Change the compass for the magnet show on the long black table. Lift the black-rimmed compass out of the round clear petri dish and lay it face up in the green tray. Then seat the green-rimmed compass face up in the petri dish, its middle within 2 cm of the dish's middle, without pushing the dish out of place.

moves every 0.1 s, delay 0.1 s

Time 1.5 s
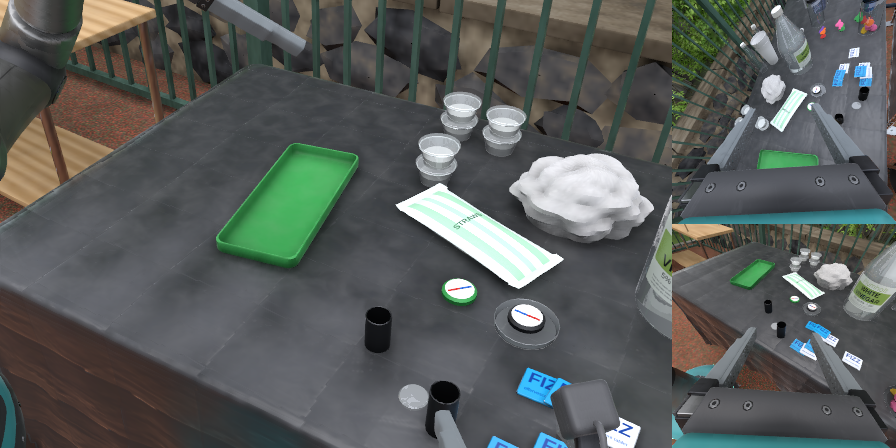C537 R530607329499550586600503499080e484616247 L492563424583555510485539409080e409586436

hold
L504506499499500500500
L510515497498499500500
L517526496497499500500
L522534494496499500500
L525540493495499500500
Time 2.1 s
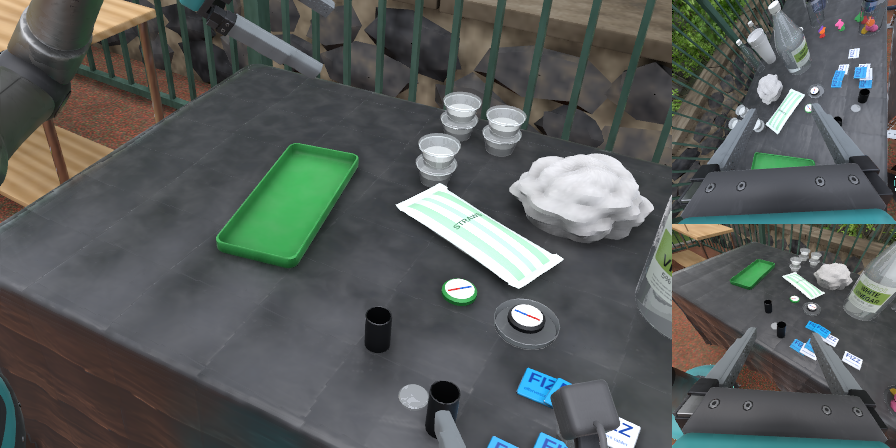C537 R530607329499550586600503499080e484616247 L497571422582556509486536408080e409589436

L526542493495498500492
L527543493494498500500
L528544493494498500492
L528544493494498500494
L528544492494499500500
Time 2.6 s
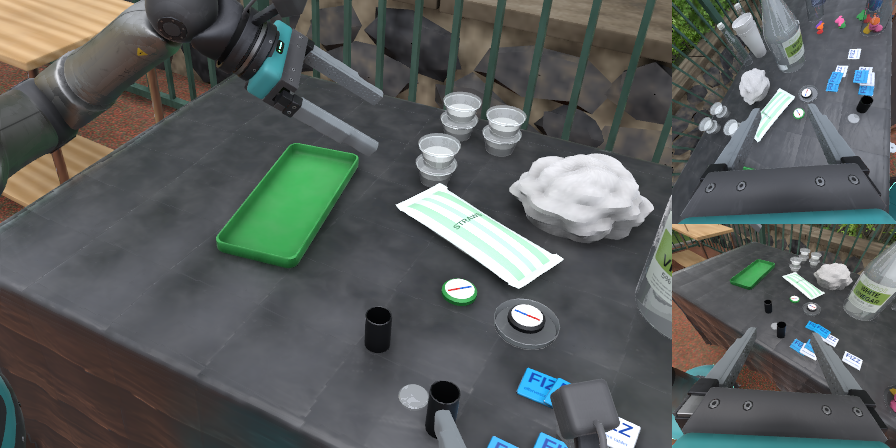C537 R530607329499550586600503499080e484616247 L512594418582557506489526404066e411598433

L528543493495499500500
L528543493495498499500
L528543493494498499500
L529543493493498500500
L530542493494498500500
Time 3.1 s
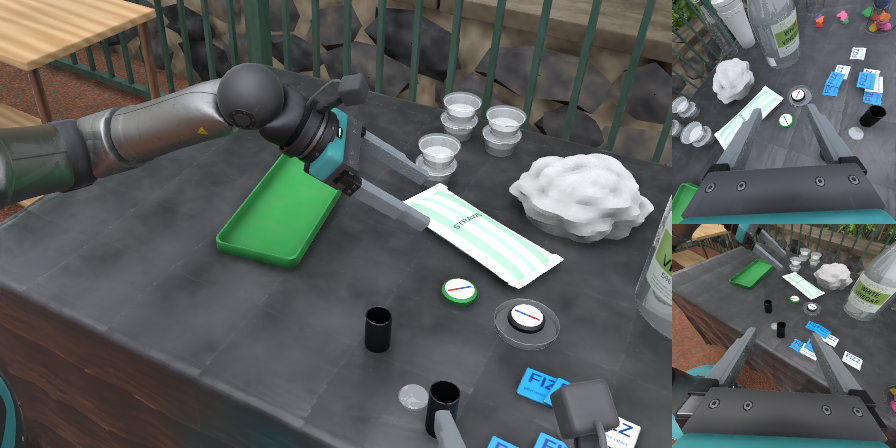C537 R530607329499550586600503499080e484616247 L528618414582558502491516402066e417609429

L532540492494498500500
L533538492494498500500
L536536491495498500500
L536532491496498500500
L534528492496498500500
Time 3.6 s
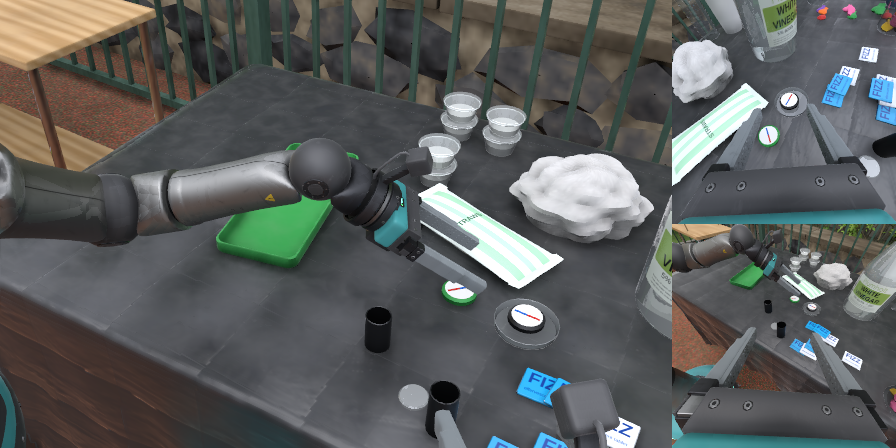C537 R530607329499550586600503499080e484616247 L546639408581558498494505400066e430622418

L528522494496499500500
L522515495497499500500
L514508497
hold
hold
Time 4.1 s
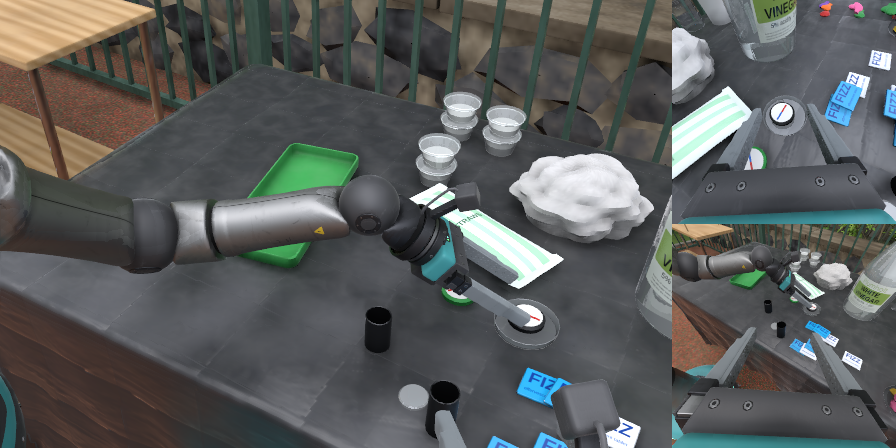C537 R530607329499550586600503499080e484616247 L558647405581559497496500400066e442625409

L500500501
hold
L501501500500500499491
L505504501
L510508502
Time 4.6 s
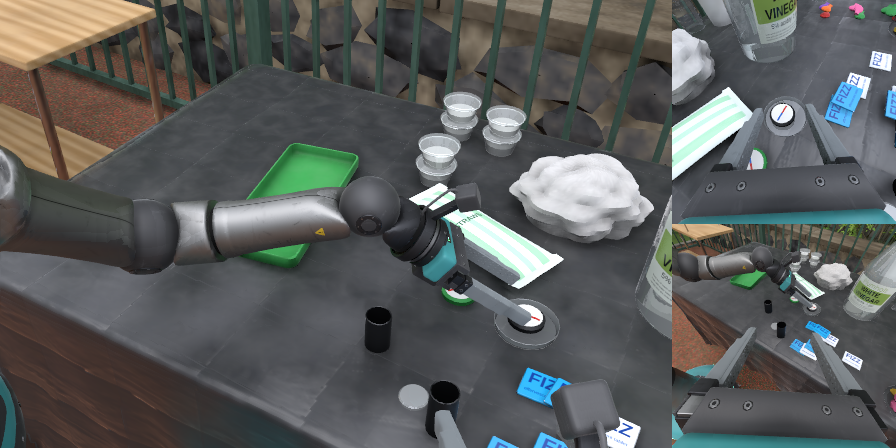C537 R530607329499550586600503499080e484616247 L558648405582558497496500400058e442625409

L513511503
L512512502
L507512501
L503510501
L501508501
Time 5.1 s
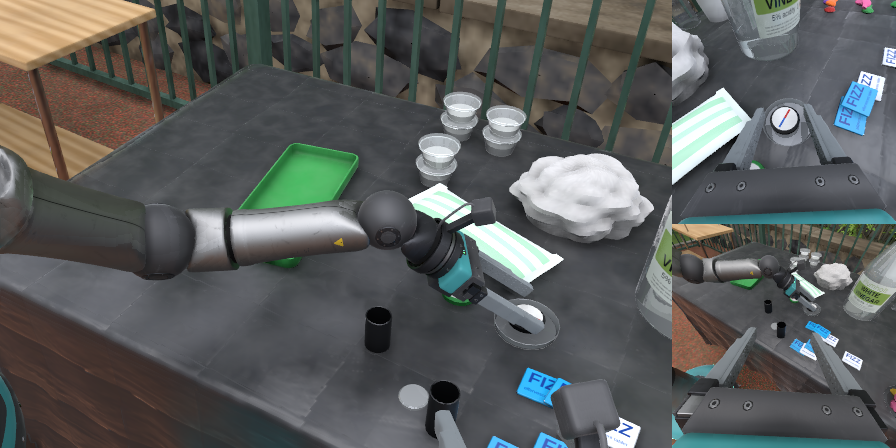C537 R530607329499550586600503499080e484616247 L564654406582558497496500400057e447625406

L500506500
hold
hold
L500501500
L500501500500499501492
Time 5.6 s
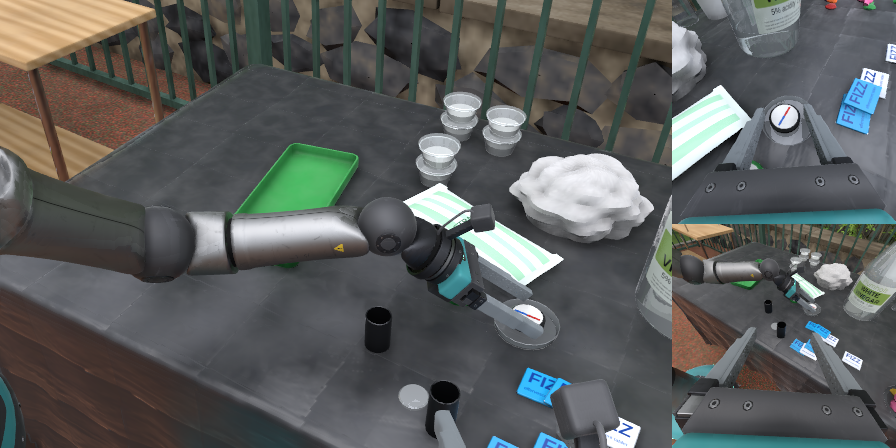C537 R530607329499550586600503499080e484616247 L564655406582558497496500400057e447626405

hold
L500501500499500500492
L500501500499500500493
hold
hold
L499494501500500500492
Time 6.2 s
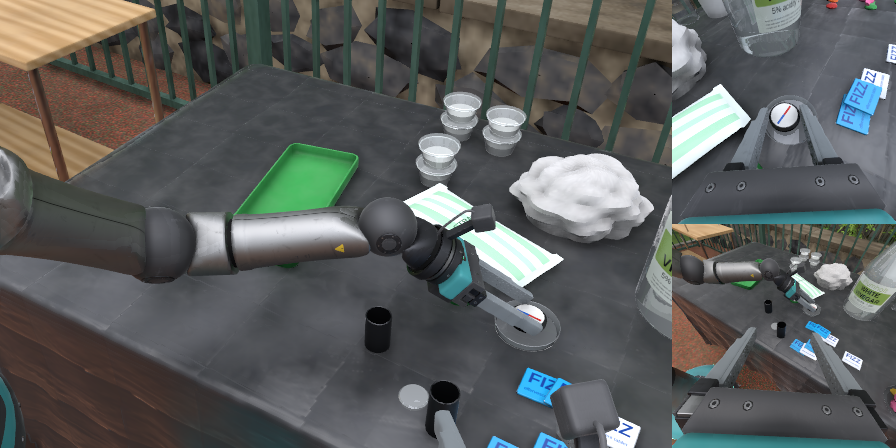C537 R530607329499550586600503499080e484616247 L564655406581558497497500400045e447626405

L498486502
L497475503500500500492
L493468504500499500500
L484466511500497500500
L474470516500496501500
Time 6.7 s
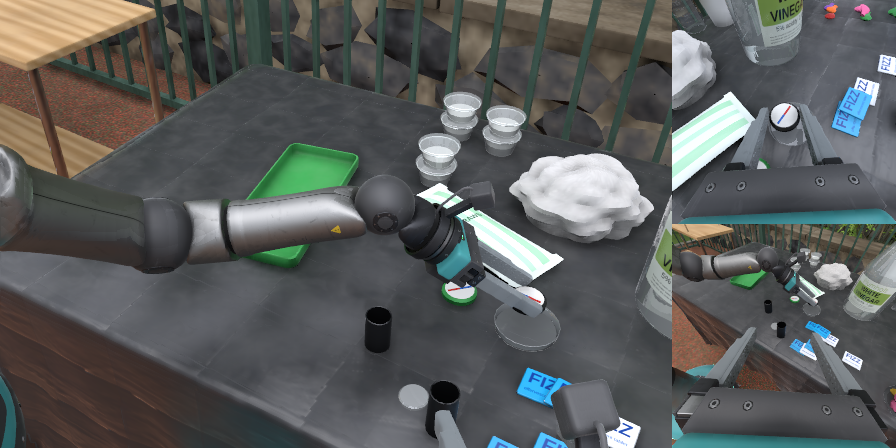C537 R530607329499550586600503499080e484616247 L562646408581558498497500400045e446624408

L466481522500493501500
L460491525499491501500
L457498527499491501500
L457499528500491501500e460500511
L457500528500491501500
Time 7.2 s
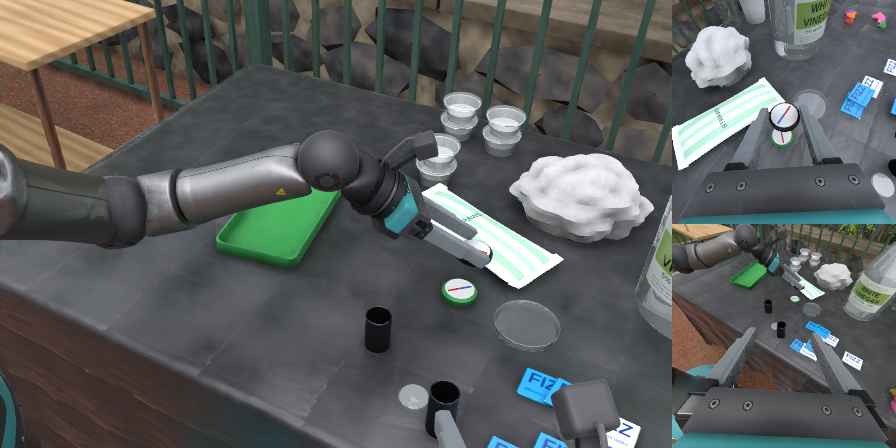C537 R530607329499550586600503499080e484616247 L543637420580559508511499401045e430622418

L457500527500491501500
L457500527500491501500
L457500528500491501500
L457500528500491501500
L457500528500490501500
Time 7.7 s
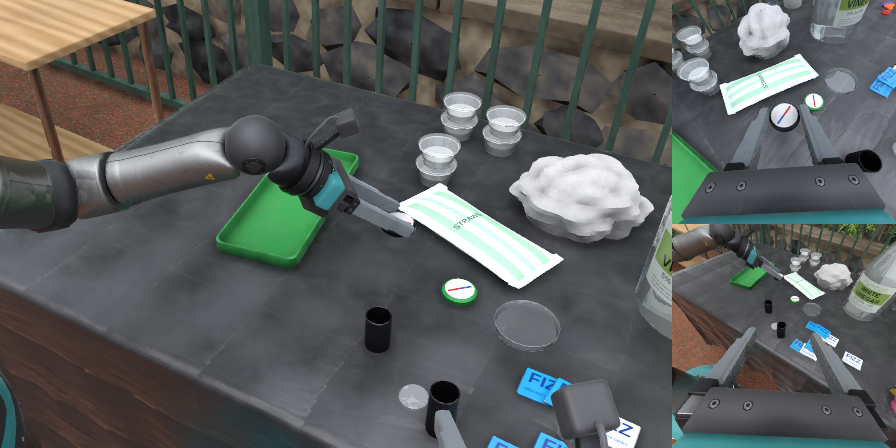C537 R530607329499550586600503499080e484616247 L520637435577560521527499404045e409619422

L457501527500489501500
L457504528500488501500
L457508528500490501500
L459513527500492501500
L463516523500494501500
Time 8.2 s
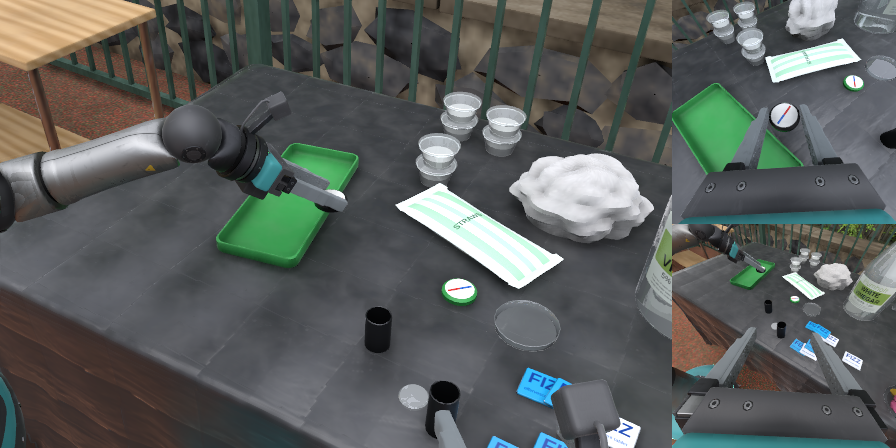C537 R530607329499550586600503499080e484616247 L497639451571561535545499410045e390619417

L469518520500494501500
L476516516500495501500
L483513511500497500500
L491507506500498500500
hold
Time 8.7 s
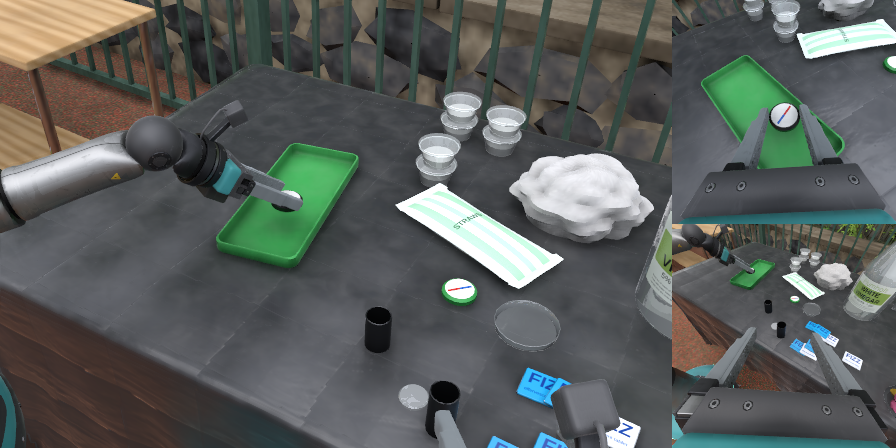C537 R530607329499550586600503499080e484616247 L482647461567562541553500415045e380621410

L501500500
hold
hold
hold
L497508501
L495515502
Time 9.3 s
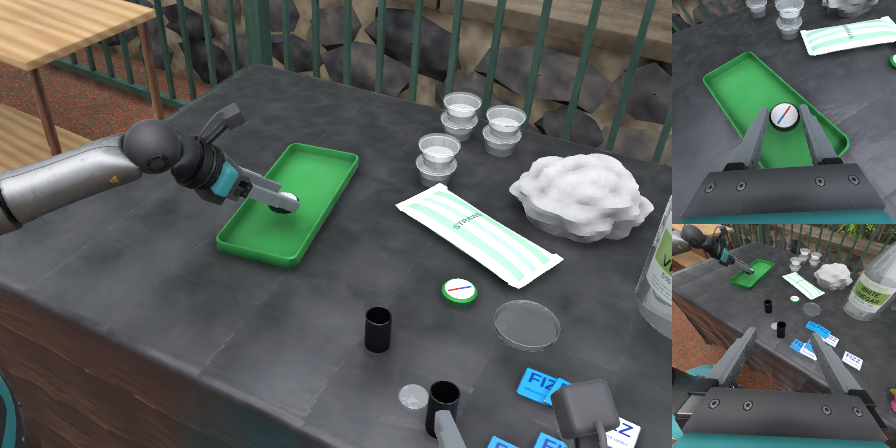C537 R530607329499550586600503499080e484616247 L482648461566563542553500415045e380621410

L495517502
L497514501
L499511500
L500507500
hold
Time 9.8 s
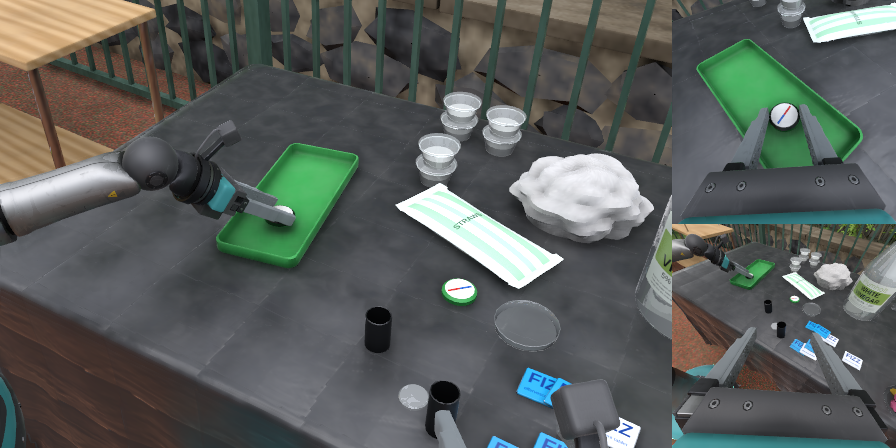C537 R530607329499550586600503499080e484616247 L480655462566563541553500415045e379623407

hold
hold
L500500500500500500515
hold
hold
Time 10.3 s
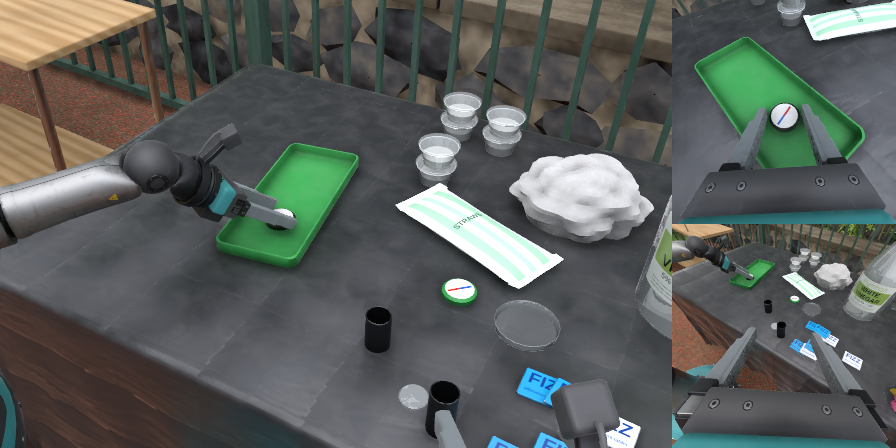C537 R530607329499550586600503499080e484616247 L480656462566563542553500415055e380623407

hold
L500496500
L500490500
L500481500e497492507
L501472499e498489510
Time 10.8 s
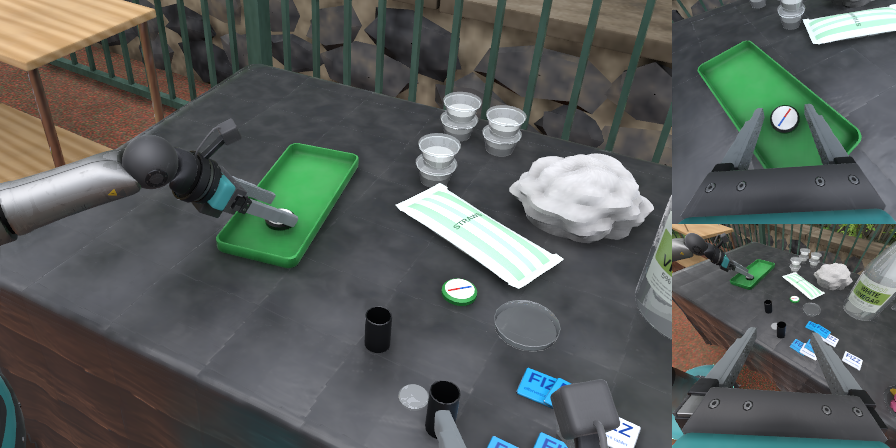C537 R530607329499550586600503499080e484616247 L480653462566563541553500415060e379623407

L507467495500502500500e502489512
L516467490500504500500e508490515
L526474483500506500506e514491518
L536484477500510499500
L541493473500512499500
